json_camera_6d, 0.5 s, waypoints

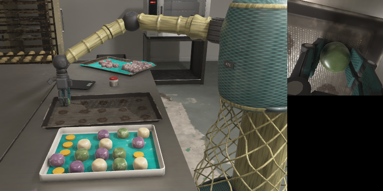R -460 30 1519, 0 93 37, -6 -37 93, 53. Base. Camera 614, 1 -93 -37
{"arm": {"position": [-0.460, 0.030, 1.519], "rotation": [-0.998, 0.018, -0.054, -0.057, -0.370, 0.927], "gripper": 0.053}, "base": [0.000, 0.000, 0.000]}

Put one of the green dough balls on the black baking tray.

{"arm": {"position": [-0.460, 0.030, 1.519], "rotation": [-0.998, 0.016, -0.055, -0.057, -0.370, 0.927], "gripper": 0.064}, "base": [0.000, 0.000, 0.000]}
